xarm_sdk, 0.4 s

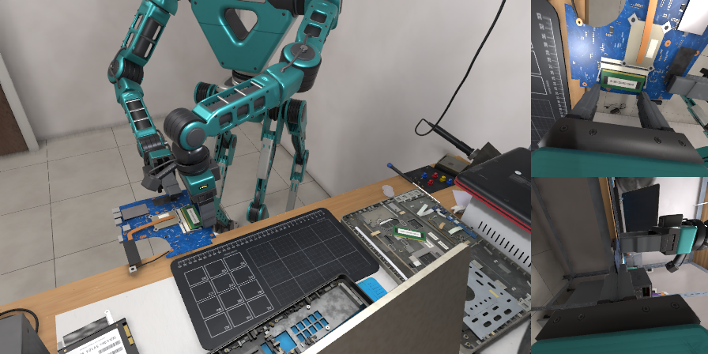R 547 20 757, 69 73 -3, 1 4 100, 4. L 583 108 773, -9 3 -100, -69 -72 4, 67. Camera 1094 399 1319, -75 -23 -62, -31 95 4
right.set_servo_cartesian([546.5, 19.8, 757.5, 91.8, 1.2, 136.6])
right.set_gripper_position(39)
left.set_servo_cartesian([582.6, 107.7, 773.5, 177.7, 5.2, -44.0])
left.set_gripper_position(602)

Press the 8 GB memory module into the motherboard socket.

right.set_servo_cartesian([546.6, 19.7, 757.6, 92.1, 1.5, 136.5])
right.set_gripper_position(3)
left.set_servo_cartesian([582.6, 108.0, 769.7, 177.7, 5.2, -44.0])
left.set_gripper_position(493)
